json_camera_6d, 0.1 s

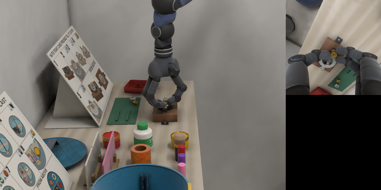R 77 35 1603, 5 93 35, -90 20 -39, 15, tips 0 -21 158, 15 17 160, -15 16 160. Base. Camera 1459, -5 -93 -36
{"arm": {"position": [0.077, 0.035, 1.603], "rotation": [0.439, 0.299, -0.848, -0.897, 0.198, -0.395], "gripper": 0.015, "thumb": [0.000, -0.021, 0.158], "index": [0.015, 0.017, 0.160], "middle": [-0.015, 0.016, 0.160]}, "base": [0.000, 0.000, 0.000]}

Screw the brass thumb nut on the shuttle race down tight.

{"arm": {"position": [0.076, 0.035, 1.604], "rotation": [0.765, 0.192, -0.615, -0.642, 0.302, -0.705], "gripper": 0.016, "thumb": [0.000, -0.020, 0.158], "index": [0.015, 0.018, 0.160], "middle": [-0.015, 0.018, 0.160]}, "base": [0.000, 0.000, 0.000]}
